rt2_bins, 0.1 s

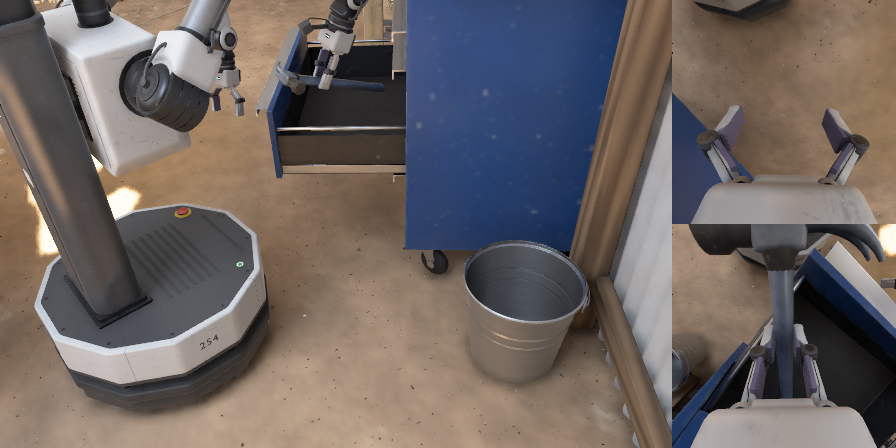R 512 -104 623, -37 17 -92, 11 98 13, 21. L 436 279 424, -19 -14 -97, -18 98 -10, 96. Camera -304 -1215 1237, 47 64 -61, 77 -64 -7

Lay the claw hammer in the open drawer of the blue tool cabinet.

0 143 137 120 132 120 133 255 128 128 128 128 128 128 0
